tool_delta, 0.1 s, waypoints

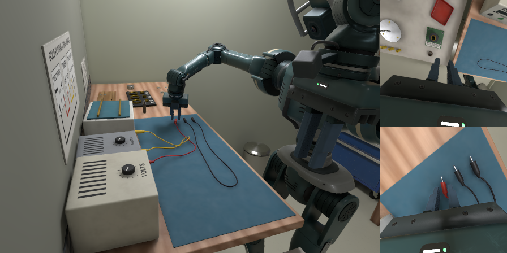R -48 422 1038, 0 96 29, 100 1 -4, 20. L 190 179 312, -9 100 -3, -34 0 94, 20. Base. Camera 453, 2 41 91, 100 -5 0

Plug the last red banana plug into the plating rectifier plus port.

R495500510500501499499 L500500500 B500500500
